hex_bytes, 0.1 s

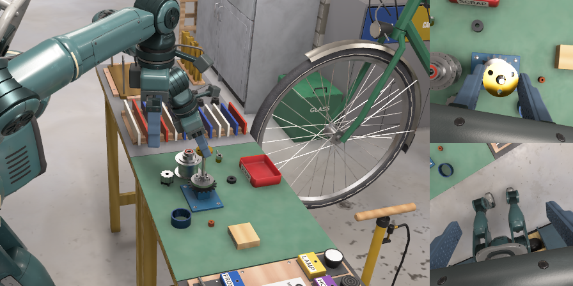R -77 488 859, 0 100 0, 5 0 -100, 110. L 23 738 1192, 41 91 8, 19 0 -98, 43. Base. Camera 904, 3 52 85, 100 -7 0

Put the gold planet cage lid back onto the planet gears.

8008008008008008000007A88068CF800800800B35800800800
